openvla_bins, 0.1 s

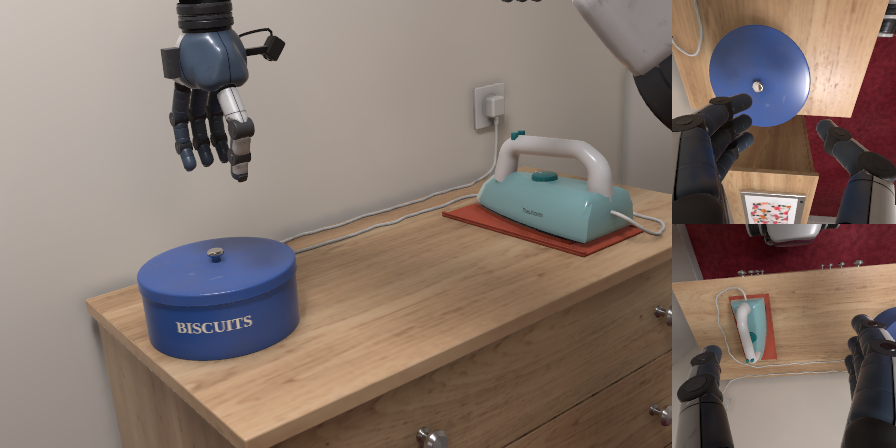R 285 -302 965, 8 95 31, -81 25 -53, 126, tips 0 -75 145, 23 74 147, 0 74 147, -23 74 147. L -132 -75 885, 6 94 35, 56 26 -79, 66, tips 0 43 144, 23 -40 146, 0 -41 147, -23 -40 147. Camera 426, -8 -95 -31

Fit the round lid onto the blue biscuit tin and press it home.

128 128 128 128 128 128 255 128 128 128 128 128 128 128 128 128 128 128 128 128 128 127 128 128 128 133 128 128 128 128 128 128 128 128 128 128 128 128
